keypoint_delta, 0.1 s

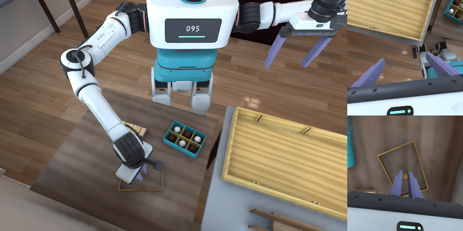R -107 701 191, 0 100 0, -49 0 -87, 16. L 413 427 512, 0 100 0, -100 0 -4, 128. Base. Camera 735, 2 84 55, 100 -2 0

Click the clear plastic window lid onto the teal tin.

R503471503493500486508499515 L500500500
